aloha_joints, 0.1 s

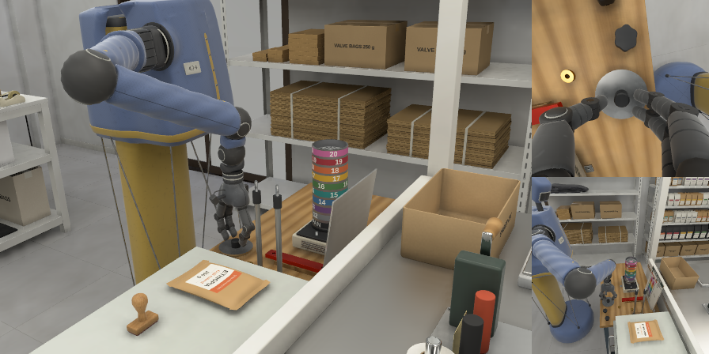R joints 98 56 -125 132 -66 -15 -3, 503 -318 808, -1 -1 -100, -96 28 1, 41, tips 0 -32 176, 15 31 178, -15 31 178. Torso joints 719. Base. Camera 1410 -1474 1556, -53 77 -36, 83 55 -4
[1.710, 0.981, -2.189, 2.296, -1.147, -0.264, -0.050, 0.27, 0.000, -0.032, 0.176, 0.015, 0.031, 0.178, -0.015, 0.031, 0.178, 0.719, 0.000, 0.000, 0.000]

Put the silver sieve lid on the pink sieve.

[1.647, 0.983, -2.160, 2.273, -1.142, -0.298, -0.072, 0.27, 0.000, -0.033, 0.176, 0.015, 0.032, 0.178, -0.015, 0.032, 0.178, 0.727, 0.000, 0.000, 0.000]
